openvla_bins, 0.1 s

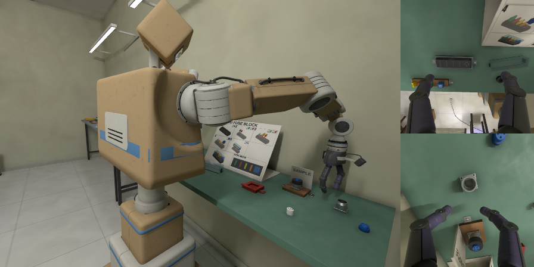R 492 205 680, -3 99 17, -91 4 -41, 55, tips 0 -38 146, 0 33 147. L -50 -54 1156, -3 99 17, 69 14 -71, 126, tips 0 75 146, 0 -74 147. Base. Camera 1168, 2 -99 -17

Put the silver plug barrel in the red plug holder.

128 128 128 128 128 128 64 128 131 128 128 129 128 128 128 128 128 128 128 255 128 128 128 128 128 128 128 128 128
